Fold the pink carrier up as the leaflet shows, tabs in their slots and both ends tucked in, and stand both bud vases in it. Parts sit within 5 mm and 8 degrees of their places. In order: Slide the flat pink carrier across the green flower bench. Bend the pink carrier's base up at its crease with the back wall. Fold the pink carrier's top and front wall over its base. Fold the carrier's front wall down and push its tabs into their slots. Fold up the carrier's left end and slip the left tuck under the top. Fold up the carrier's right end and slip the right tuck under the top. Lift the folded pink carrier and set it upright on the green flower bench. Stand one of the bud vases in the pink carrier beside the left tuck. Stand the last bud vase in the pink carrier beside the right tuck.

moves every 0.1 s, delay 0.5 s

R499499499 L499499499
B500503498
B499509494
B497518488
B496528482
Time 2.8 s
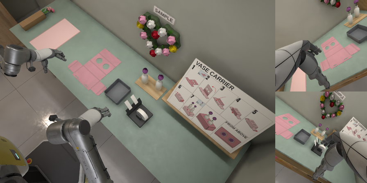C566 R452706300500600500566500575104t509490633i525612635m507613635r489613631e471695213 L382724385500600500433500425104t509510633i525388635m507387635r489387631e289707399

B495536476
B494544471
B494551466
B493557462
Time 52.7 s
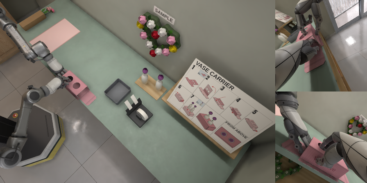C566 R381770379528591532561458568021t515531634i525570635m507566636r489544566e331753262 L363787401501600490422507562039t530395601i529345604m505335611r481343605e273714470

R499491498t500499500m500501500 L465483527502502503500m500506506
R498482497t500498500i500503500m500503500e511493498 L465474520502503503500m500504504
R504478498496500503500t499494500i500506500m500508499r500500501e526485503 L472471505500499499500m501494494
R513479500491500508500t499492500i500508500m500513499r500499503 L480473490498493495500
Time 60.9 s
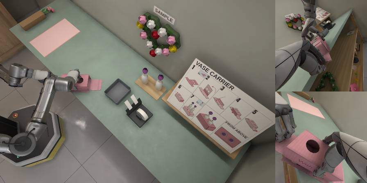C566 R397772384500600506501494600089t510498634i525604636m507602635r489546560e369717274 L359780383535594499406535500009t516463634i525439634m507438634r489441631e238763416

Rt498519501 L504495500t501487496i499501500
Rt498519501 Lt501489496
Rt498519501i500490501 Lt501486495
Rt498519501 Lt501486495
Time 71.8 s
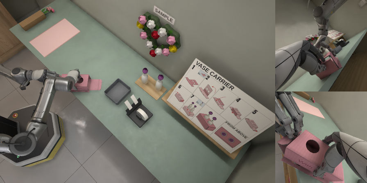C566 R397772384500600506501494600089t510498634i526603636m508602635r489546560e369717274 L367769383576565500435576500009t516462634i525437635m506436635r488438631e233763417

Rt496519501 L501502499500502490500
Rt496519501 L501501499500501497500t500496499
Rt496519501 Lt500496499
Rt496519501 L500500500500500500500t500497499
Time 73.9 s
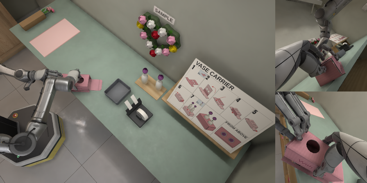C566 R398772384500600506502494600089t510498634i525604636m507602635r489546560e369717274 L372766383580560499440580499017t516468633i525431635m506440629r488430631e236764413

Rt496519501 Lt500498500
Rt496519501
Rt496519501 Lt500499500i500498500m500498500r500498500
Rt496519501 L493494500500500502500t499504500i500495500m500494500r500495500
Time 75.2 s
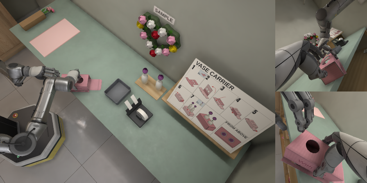C566 R397772384500600506502494600089t510498634i526603636m508602635r489546560e369717274 L366760383568574499426568500051t513483634i525416636m506416635r488415632e239761423

R501498500500518499500t497519501 L493493524500497511500t498511500i500491501m500490500r500490500
R501499500500518500500t497519501 L494494523500497511500t499508499i500493500m500492500r500492500e512482525
R501499500500518500500t497519501 L498494522500496510500i500496499m500495500e515484521
R501500500500518499500t497519501 L503494520500494509500e518488514
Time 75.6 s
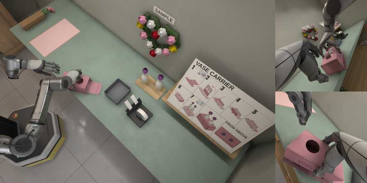C566 R398771385501600505528495596089t510498634i526603636m508602635r489546560e366722273 L362758393555584501416555496079t511496634i525401635m507401635r488400632e242755436

R501499500500518499500t497519501 L507495517500493508500
R501499499499519499500t497519501 L511495516499492507500
R501499500499519499500t497519501 L512495515499491507500
R501500500500518500500t497519501 L512496515499491507500
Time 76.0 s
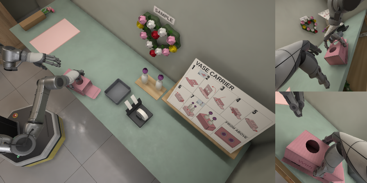C566 R399771385502600505552495585089t510498634i526603636m507602635r489546560e361729276 L359756404541591502409541492104t509509633i525389635m507389636r488388632e246748447

R500501500500518500500t497519501e492507516 L513496515499491507500
R500502500499518499500t497519501 L513496515499492507500
R500502500499512499500t497519501m500492500 L513495515499492506500
Rt497519501 L512496514499492506500
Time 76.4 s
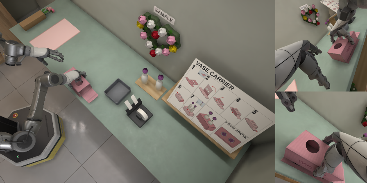C566 R399771385504600504574495568089t510498634i526603636m507602635r489546560e356735280 L362755411529596504406530482104t509510633i525392636m507388636r488387632e253744451

Rt497519501 L508497509500494505500
R500500498t497519501
Rt497519501 L500498499
Rt497519501
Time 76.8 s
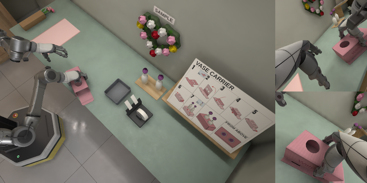C566 R400772385505600503588495546089t510498634i526603636m508602635r489546560e351739287 L368753419518598505407519469104t509510633i525392636m507388636r488387632e263742451

Rt497516501i499492501m499493500
Rt499506501i499497501m500497500
Rt500499500i500501500m500501500
hold
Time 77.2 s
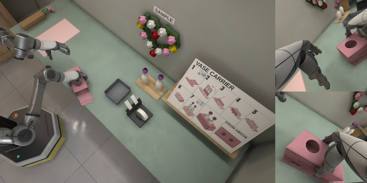C566 R400772385505600502589495545089t510498634i526603636m508602635r489546560e351739288 L370753422512599505408513463104t509510633i525392636m507388636r488387632e269740450

Rm500501500
Rt500500501i500500501m500501500
Rt500498500i500501500m500502500
Rt499495500i500505500m500507500r500499502
Rt499495499i499504500m499508500r500499506
Ri499504499r500499507
Ri498501499r500499506
Rr500499505
Rt500501500i499500500r500499504
Rt500501500i501500501
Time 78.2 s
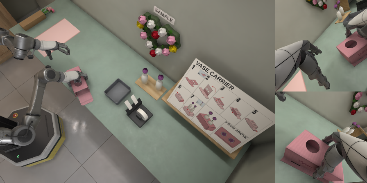C566 R400772385505600502589495545100t509492633i527609635m508607635r489546560e351739288 L370753422513599505408514463104t509510633i525392636m507388636r488387632e269740450

Rt500501500i501499501
hold
hold
Rt500501500
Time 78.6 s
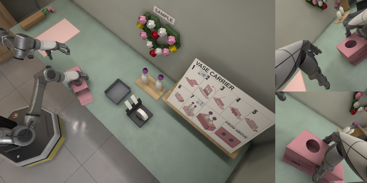C566 R400772385505600502589495545104t508488632i525613634m507612635r489544568e351739288 L370753422513599505408514463104t509510633i525392636m507388636r488387632e269740450

hold
Ri500499500
hold
Ri500499500
Rt500500501i500501500
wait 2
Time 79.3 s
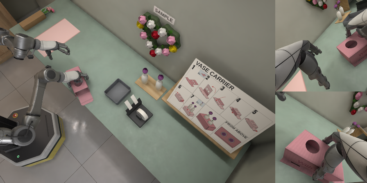C566 R400772385505600502589495545104t509490632i526613635m507612635r489544571e351739288 L370753422513599505408514463104t509510633i525392636m507388636r488387632e269740450

R499489499
R499478499
R500466500i500499500
R499461499e513486505
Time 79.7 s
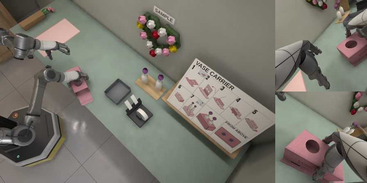C566 R400772385505600502589495545104t509489633i526613635m507612635r489544571e351739288 L370753422513599505408514463104t509510633i525392636m507388636r488387632e269740450

R499473499e510489504
R499490499 L499499499
hold
hold
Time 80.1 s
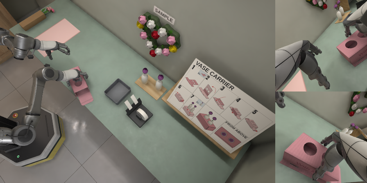C566 R400766385505600502589495545104t509490633i526613635m507612635r489544571e352738288 L370753422513599505408514463104t509510633i525392636m507388636r488387632e269740450

R494496479503496497500
R488494459505492493500 L501499497
R486494448506490492500 L511500488499498501500
R486494448506490492500e486506434 L521502479499495503500
R487495449505490492500e484501434 L527503476499495504500
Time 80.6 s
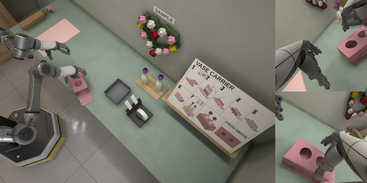C566 R400757385505600502589495545104t509490633i526612635m507612635r489544571e355735289 L370753422513599505408514463104t509510633i525392636m507388636r488387632e269741450

R487496451505490493500e479498434 L527503477498495503500
R484499452506490493500e472496433 L526503476498495503500
R482504453507489492500 L523503475499496502500
R481511454508488492500 L520504473500498501500
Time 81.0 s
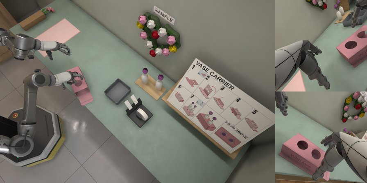C566 R397755372513599509584485553104t509490633i526612635m507612635r489544571e352739272 L372753421512599505409513462104t509510633i525392636m507388636r488387632e272741449

R480517455508488493500 L517506470500499500500e521498480
R479520456509487493500 L515507469
R480519460509488493500 L515507470
R486512474505493495500 L515507470
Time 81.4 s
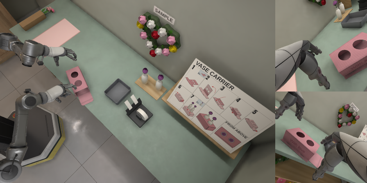C566 R392754352522596519572471562104t509490633i526612635m507613635r489544571e343738243 L384755411506600503411506454104t509510633i525392636m507388636r488387632e287741439

R494504491502497498500 L514507472
R499501500 L508504484
L502501496
hold
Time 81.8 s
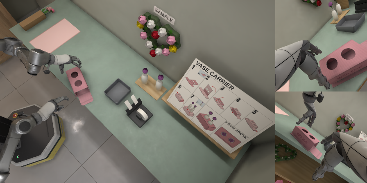C566 R384760333528590535556455570104t509490633i526612635m507613635r489544571e323734217 L392758398504600503412505452104t509510633i525392636m507388636r488387632e297740429

hold
hold
hold
R500500501
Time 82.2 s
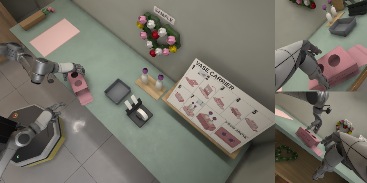C566 R381763327529586542549449571104t509490633i526612635m507613635r489544571e315732210 L398761387504600503412505452104t509510633i525392636m507388636r488387632e303740420

L499499502
hold
R499499501 L498499501
hold
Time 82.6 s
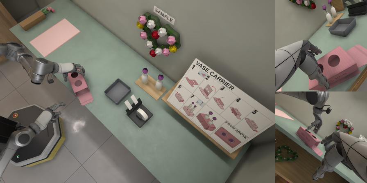C566 R381763327529586541549450571104t509490633i526612635m507613635r489544571e315732210 L398761387505600502412505452104t509510633i525392636m507388636r488387632e303740420

hold
hold
Rr500498506
Ri499500500r499502528
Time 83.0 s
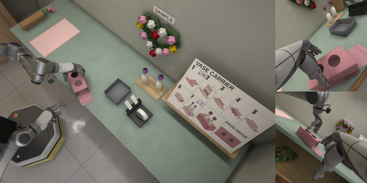C566 R381763327529586541550450571104t509490633i526612635m507613635r489544571e315732210 L398761387505600502412505452104t509510633i525392636m507388636r488387632e303740420

Rr498523552
Rr497562551
Rr500561530
Rr502544506
Rr502518499
hold
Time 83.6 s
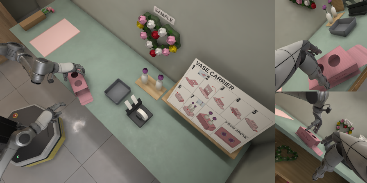C566 R381763327529586541550450571104t509490633i526612635m507613635r489541581e315733210 L398761387505600502412505452104t509510633i525392636m507388636r488387632e303740421

R498500502t501506501i500494501m499496500r500495500 L499509501t501494501i500499500m500503500r501503500
R497501504500499500500t501509501i500490501m499492500r500490500 L498526501t501493501i500503499m500507500r501506500e493506501
R496503505501499500500t502511500i500488500m500490500r500489499 L498531500t501494500i500506499m500510499r500509500
R496503505501499499500t502511500i500489500m500489500r500491500 L498521500t501496500i500502499m500504500r500504500
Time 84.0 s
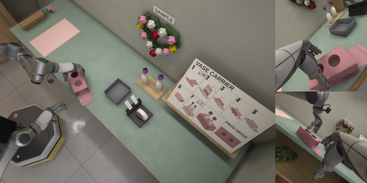C566 R381763327529586541550450571104t509490633i525612635m507613635r488606632e315733210 L398761387505600502412505452104t509510633i525392636m507388636r488387632e303740421

R496503505501498499500t502510500i500490500m500489500r500491500 L498510500t500501500i500503500m500504500r500504500
R496503506501498499500t502510500i500490500m500489500r500490500 Lt500495501m500501500r500505500
R496503506501499499500t502510500i500490500m500490500r500489500 Lt500488501i500509501m500504500r500506500
R496503505501499499500t502511500i500489500m500490500r500489500 Lt501479501i500511501m500505500r500501500
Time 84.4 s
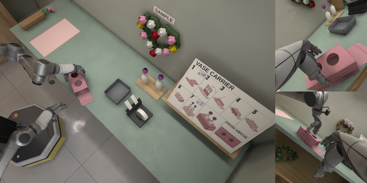C566 R381763327528586542549450571096t510495634i525606636m506608635r489606632e315733211 L398766387505600503412505452097t509505634i524393636m507391636r489390632e302741421

R496503505501498499500t502511500i500489500m500489500r500489500 L500499501500505500500t501479501i500511501m500506500r500502500
R496503506t502510500i500489500m500489500r500489500 L501497502500512500500t500480501
R497503506501499500500t501509500i500489500m500489500r500489500 L502495502500517500500t500481501r500503500
R496503506501498499500t501509500i500495500m500489500r500495500 L502496503500519499500t500481501
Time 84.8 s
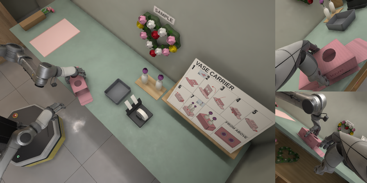C566 R380765330528585544547448571068t512509634i525592635m506594635r489594631e315735212 L398772387505600503412505452092t510505634i524396635m507396635r489397632e300743420

R496504505501498499500t501507500i500495500m500495500r500495500 L502498502499519499500t500481501
R496504505t500502500m500496500r500497500 L502498502499518500500t500481501r500504500
R496503505501499500500i500499500m500501500 L502498502500518500500t500481501e501486520
R496503506502498499500t500503499i500497499m500498500 L502498502499519500500t500481501
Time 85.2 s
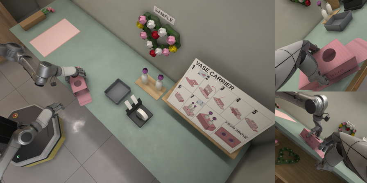C566 R378767332528584545545446571041t514522634i525578635m506581635r489579631e313737213 L398772387505600502409505460088t510502634i525397635m507397635r489397631e299742423

R496503506t500500501i500499500m500499500 L502498502499519500500t500481501
R496503505501499499500t500501500i500499500m500499500 L501499502499519500500t500481501
R496502505501498499500t500508498i500496499m500498499 L502499502499518500500t500481501
R496503505501498499500t500502500i500499500m500499500 L502499502499518500500t500481501
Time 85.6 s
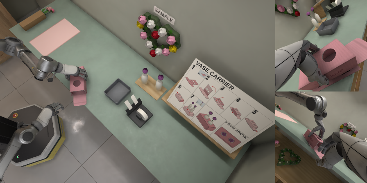C566 R377769334528584547543445572024t515530634i525570636m506571635r489572632e313739215 L400771388505600501401505486088t510502634i525397635m507397635r489397631e298739431

R497503505t500499500i500502500 L502500502499519500500t500481501
R496503505501499499500t499496501m500501501 L502501502500519500500t500481501
R500512511504499498500 L501502501500515500500t500481501
R508529520508499496500 Lt500481501
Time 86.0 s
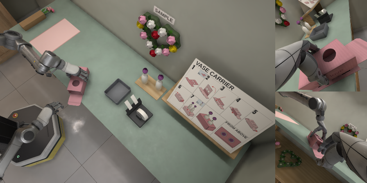C566 R376770336528582549541443571023t515530634i525569635m506570635r489571631e311741217 L401771388505600500401505515088t510502634i525398635m507397635r489397631e298733439

R515531530508500495500 Lt500481501
R519516538504500497500 L499500501499500500500t500481501
R516503533501500499500 Lt500481501
R508499516 Lt500481501
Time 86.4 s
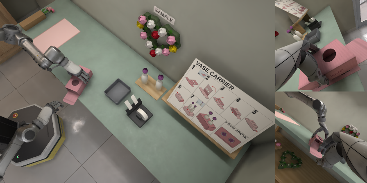C566 R375772339528581551539442571021t516532634i525569635m506569635r489571631e310742218 L402772389504600498409505541088t510502634i525398635m507397635r489397631e301726444

Lt500480501
Lt500481501r500504501
Lt500481501
Lt500481501
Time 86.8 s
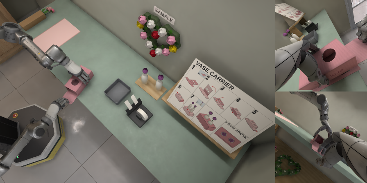C566 R381782351531574559535433566022t515531634i525570635m506570636r489571631e308753234 L402772389505600497412505547088t510502634i525397635m507397635r489397631e301725445

Rt500501500i500499500m500498499r500498500 Lt500481501i499510501r500503500
R498499501t501504500i500496500m500494499r500495500 Lt500481501
R497499501m500495500r500495500 Lt500481501
R498499501499501500500t501504500i500496500m500496500r500495500 Lt500481501
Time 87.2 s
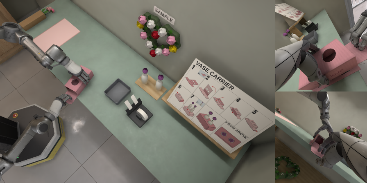C566 R383782355531575559535433566022t515531634i525570635m506570636r489571631e310754237 L402772389505600497412505547088t510502634i525398635m507397635r489397631e301725445

R499499500498501501500t500499500i500496500m500501500 Lt500481501r500504501
R499499501495500503500t500506498i500498499m500499499r500496500 Lt500481501
R500498502491500505500t501513496i499496498m500496498 Lt500481501
R501497503488500507500t502519494i499493497m500494498 Lt500481501r500503500
R501497503487500507500t501516495 Lt500481501m500505500
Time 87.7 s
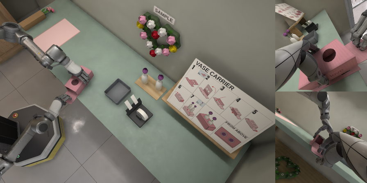C566 R382782355531575559535433566016t516534634i525566635m506566635r489566632e310754238 L402772389505600497412505547088t510502634i525398635m507397635r489397631e301725445

R501497503487500507500t501514495 Lt500481501
R501497504486500508500t501513495 Lt500481501
R502498504486499508500t501513495r500499500e548471505 Lt500481501
R502498505486499508500t501514495 Lt500481501
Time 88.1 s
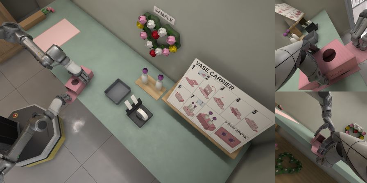C566 R382781355528581551539442571012t516536633i524563634m506566635r489562632e315752236 L402772389505600497412505547088t510502634i525398635m507397635r489397632e301724445

R502498505485500508500t501515495 Lt499481501
R502498505485500508500t501515495m500496499 Lt499481501
R503497507484500509500t501515495 Lt499482501
R503495508484500509500t501516495i499496500m500496500 Lt499482501
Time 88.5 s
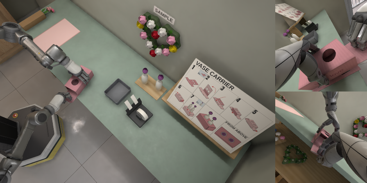C566 R383780356519592535544460581009t517538633i524561633m506565634r489561632e331743235 L402772389505600497412505547088t510502634i525398635m507397635r489397631e301724445

R502494506490500506500t501517494 Lt499481501
R501495504t502517494i500497499m500498500r500499500 Lt499481501
Rt502518494i500497499m500498500r500498500 Lt499481501
Rt501516495i500498499 Lt499482501
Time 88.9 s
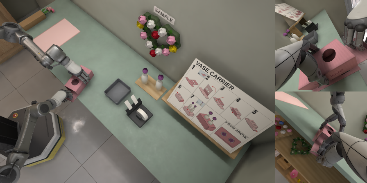C566 R383780357508598515547483587008t516537633i524560633m506563633r489560631e348732240 L402772389505600497412505547088t510502634i525398635m507397635r489397631e301725446

Rt501515495 Lt499482501
Rt501514496i500501501 Lt499482501
R500499502t501510497m500500501 Lt499482501
R499498500502500499500t500503499i500500499m500501500 Lt499482501
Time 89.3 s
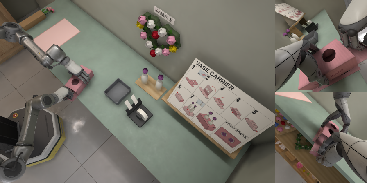C566 R384778358502600503548496588003t517538633i524556632m506559633r489560632e357725247 L403772390505600497412505547088t510502634i524398635m507397635r489397631e301725446

R497497498506500497500t500499500i500500499 Lt499482501
R496492495510500494500i500501500m500501500r500501500 Lt499482501
R495485493513500493500m500502500r500502500 Lt499482501
R495481492515500492500t500500499i500502500r500502500 Lt499482501
R493480489517500491500t500498499i500503500m500504500r500504500 Lt499482501
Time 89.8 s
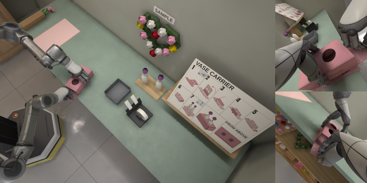C566 R384778358502600503548496588002t517538634i524556633m506558633r489558631e358725247 L403772390505600497412505547088t510502634i524398635m507397635r489397631e301725446

R488488481517500491500t500497499 Lt499482501
R484499473515500491500t500497500i501506502m500505501r500506500 Lt499482501
R484512472514500492500t500498501i501507503m500505502r500506500 Lt499482501
R487521477513500493500i501507502 Lt498482501
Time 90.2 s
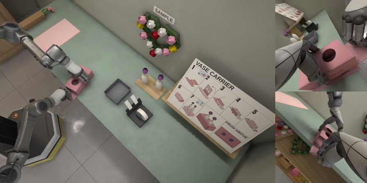C566 R383774356510598518547480586006t516536634i524556632m506560633r489560631e351729240 L402772389505600497412505547088t510502634i524398635m507397635r489397631e301725446

R492517487508500495500 Lt498482501
R496508496i500502500m500501500 Lt498482501
Rm500501500 Lt498482501
Lt498482501
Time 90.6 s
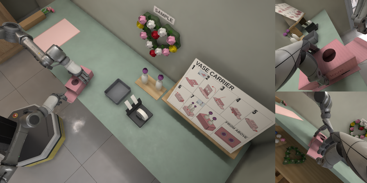C566 R379770348521589539543455579013t516534633i524562633m506564634r489565631e334736227 L402772389505600497412505547088t510502634i524398635m507397635r489397631e301725446

R499501500501500500500t500501500m500499500r500498500 Lt498482501
R500511501504500498500t501504500i500497500m500496500r500495500 Lt498482501
R501522502508500495500 Lt498482501
R501526505513500493500t501504500i500497500m500496500 Lt498482501
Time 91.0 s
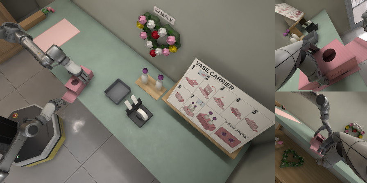C566 R376775344526584548540446574018t516533634i525567635m506567635r489568631e317743223 L402772389505600497412505547088t510502634i525398635m507397635r489397631e301725445

R502525507514500492500t500501500i500501500m500500501 Lt498482501
R506515513510500494500t500507498i500497499m500499499 Lt498482501
R510505519505500497500t500501500i500498500m500499500 Lt498482501
R510497519t500504499m500499500 Lt498482501
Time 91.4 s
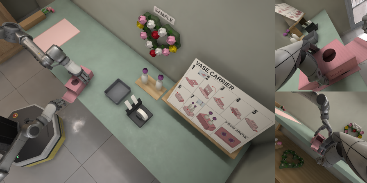C566 R377779344527581551539442572014t516535634i525566635m506565635r489565632e314745224 L402772389505600497412505547088t510502634i525398635m507397635r489397631e301725445

R507493516t500508498i499496499m500498500 Lt498482501m500504500
R504488512t501515494i499492497m500501500 Lt498482501
R503485509498500501500t499496502i500501501m500509504 Lt498482501
R503485508497500501500m501512506r500504501 Lt498482501
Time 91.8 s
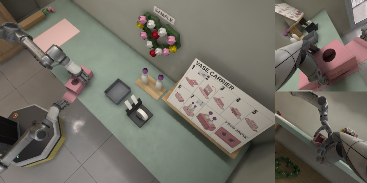C566 R379786349534569564532428561007t517540633i525563634m506562634r489563631e300756235 L402772389505600497412505547088t510502634i525398635m507397635r489397631e301725445

R503486507497500502500m501513506 Lt498482501
R503484507497499502500m501510504 Lt498482501
R503482509497499501500t500499500 Lt498482501
R505483512m500504501r500499500 Lt497482501i500509501
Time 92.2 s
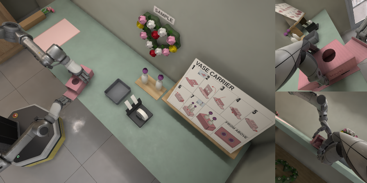C566 R382783354535568564533427560000t518547631i524559633m506553630r489560630e303758240 L403772390505600498412505546088t510502633i523398635m506397635r489397631e301724446

R505486511 Lt497482501
R498490499m500501500 Lt497482501
R491493484m500500499 Lt497482501
R487490477m500499499 Lt497482501
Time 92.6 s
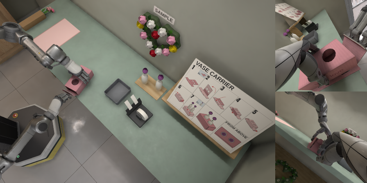C566 R383777357533571562534430563009t517539635i524562636m507565637r489564631e309756239 L403772390505600497412505547088t510502634i524398635m507397635r489397631e301725446

R487485478m500498499 Lt497482501
R492489487m500497500 Lt497482501
R497496496 Lt497482501
Rm500498500 Lt497482501
